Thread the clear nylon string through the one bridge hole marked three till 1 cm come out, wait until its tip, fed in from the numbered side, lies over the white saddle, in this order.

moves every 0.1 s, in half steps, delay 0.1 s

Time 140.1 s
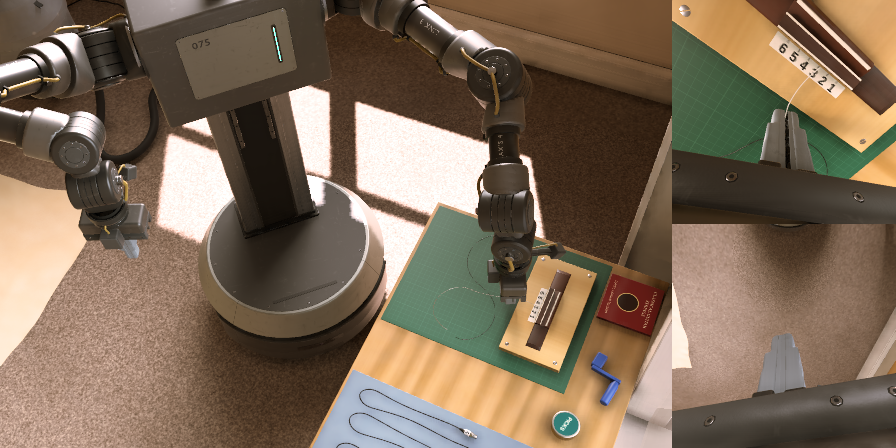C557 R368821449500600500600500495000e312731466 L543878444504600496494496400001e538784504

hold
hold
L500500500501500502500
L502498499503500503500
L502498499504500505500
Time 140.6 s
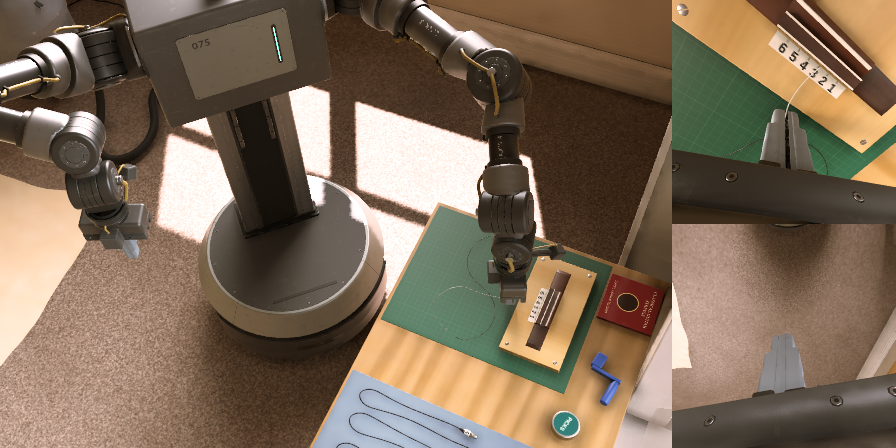C557 R368821449500600500600500495000e312731466 L543879444503600496494496400001e538784504

L502498499
L502500499501500504500
L500500500
hold
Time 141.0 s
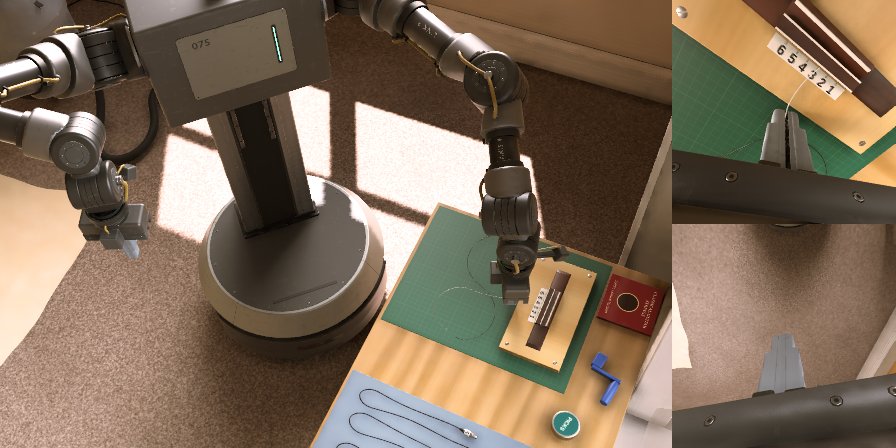C557 R368821449500600500600500495000e312731466 L543878444500600497494497400001e537785502

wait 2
L502498499
hold
L503498497
L503500497
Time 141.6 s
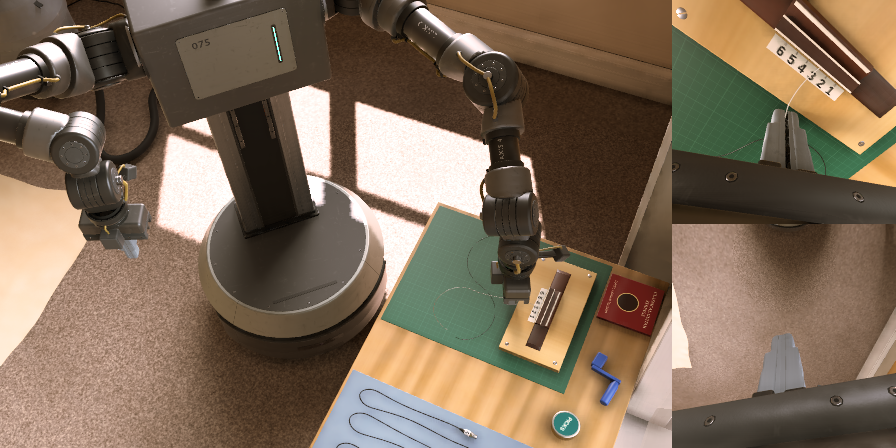C557 R368821449500600500600500495000e312731466 L543878444500600497494498400001e537785502

L503500497
L504500499
L504498499
hold
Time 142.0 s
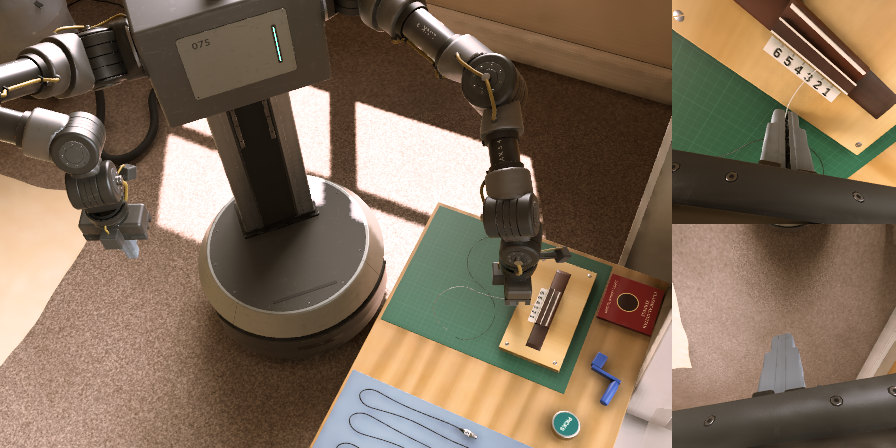C557 R368821449500600500600500495000e312731466 L544878443500600498494498400001e536785502

hold
hold
L502500499
L503500497
L507500496
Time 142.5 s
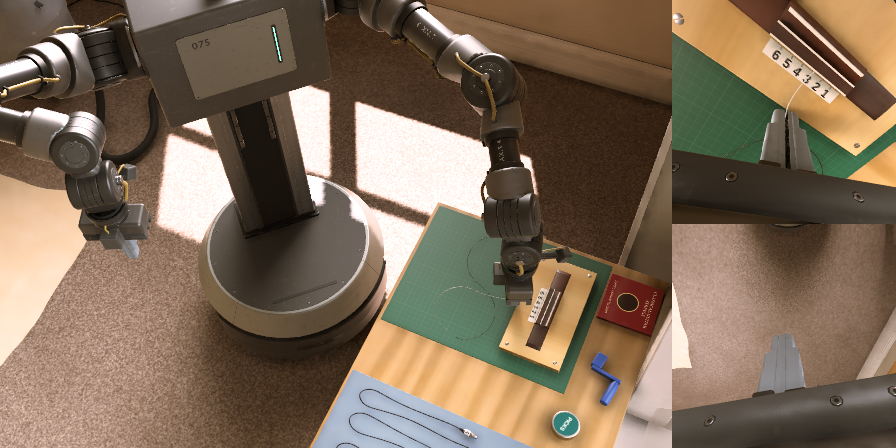C557 R368821449500600500600500495000e312731466 L544878443500600498494498400001e536785502

L509500495
L509498495
L508498493
L508498493
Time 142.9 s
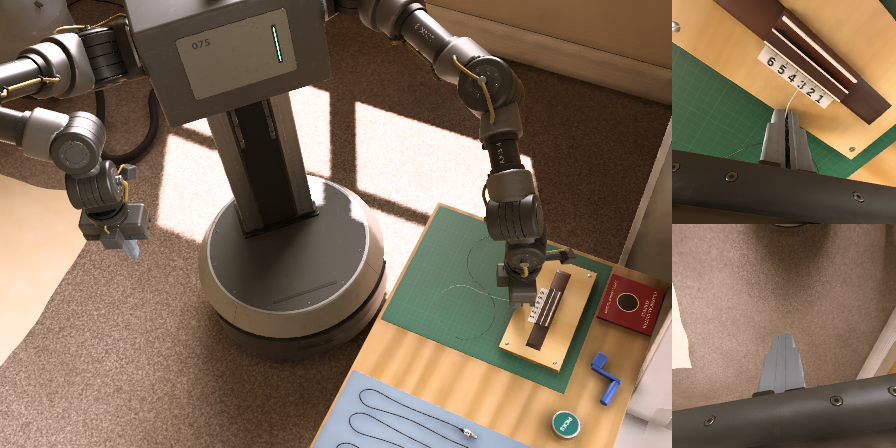C557 R368821449500600500600500495000e312731466 L546878442500600498494498400001e535786500

L509500495
L509500495
L511500494
L509500495
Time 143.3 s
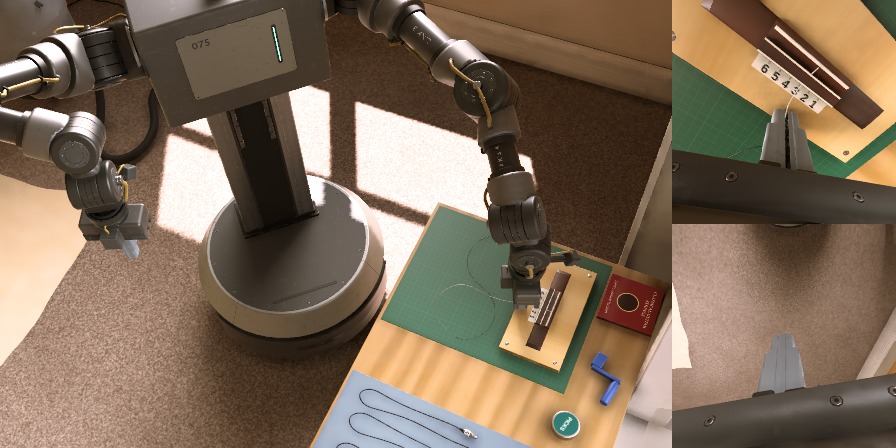C557 R368821449500600500600500495000e312731466 L548878441500600498494498400001e533786499

L507500496
L506500498
L504500499
hold
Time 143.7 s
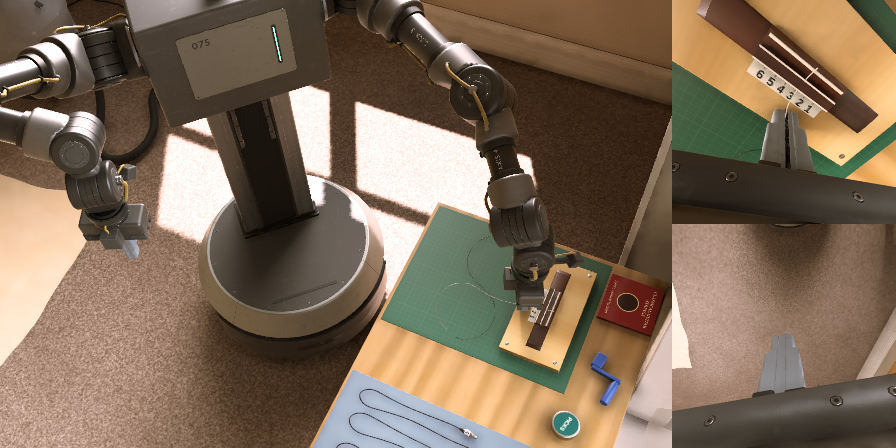C557 R368821449500600500600500495000e312731466 L549878440500600498494498400001e531787498

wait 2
L498500501
hold
L498500501
hold
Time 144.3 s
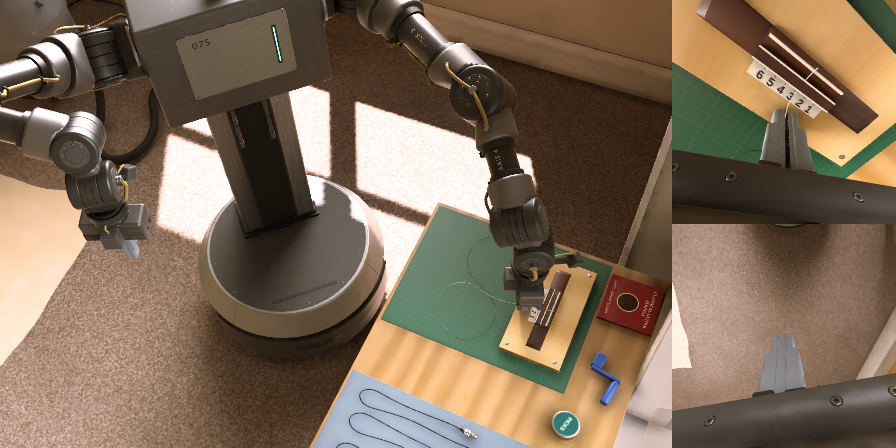C557 R368821449500600500600500495000e312731466 L549878440500600498494498400001e531787498

hold
L498500501500500500508
hold
hold
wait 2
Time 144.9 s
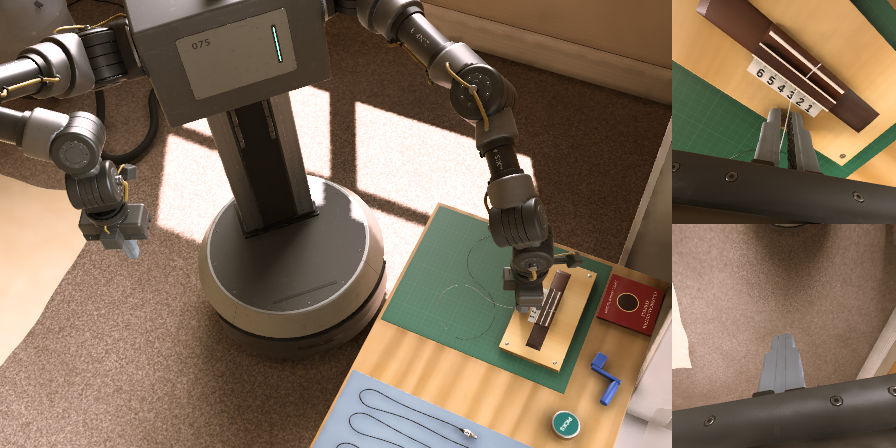C557 R368821449500600500600500495000e312731466 L549878440500600498494498400009e531787498

hold
L501492502
L503486501
L506476498499502498500
L511474494499508496500
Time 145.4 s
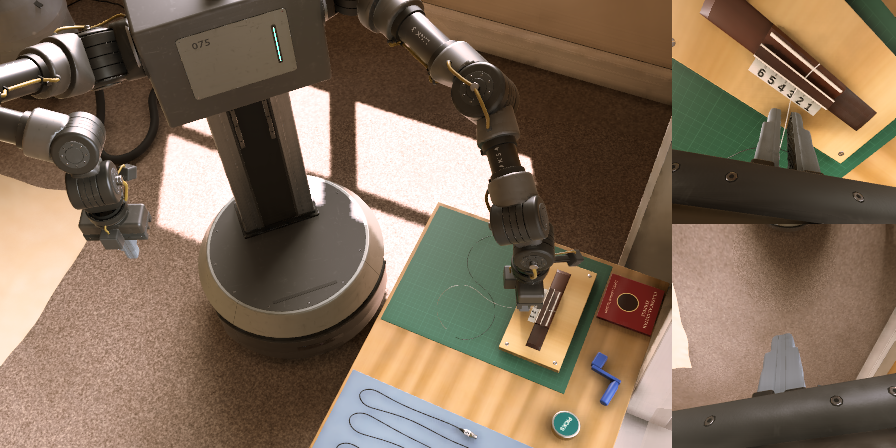C557 R368821449500600500600500495000e312731466 L549876440500600497494497400009e532786498

L520476489499516492500
L527482486499522490500
L532488483498526488500
L534494482497526486500
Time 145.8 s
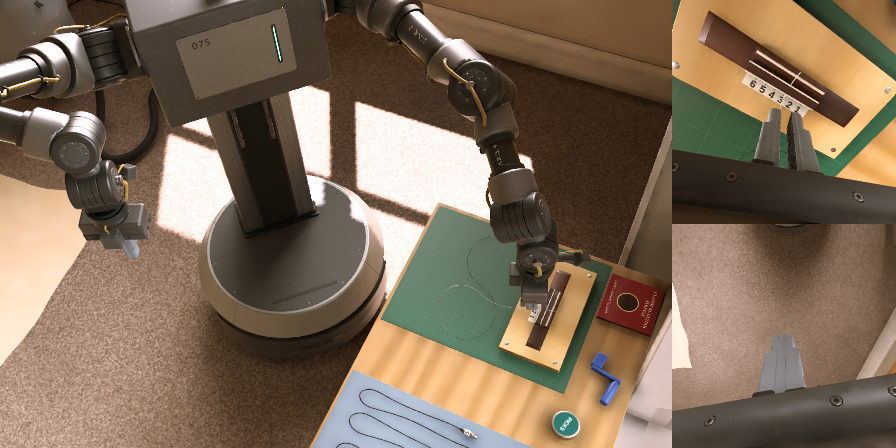C557 R368821449500600500600500495000e312731466 L553872438505600496483497402009e530784497

L534498482497528486500
L537498483497526486500
L536500481497526486500e485516488
L534502482498524488500e479524488
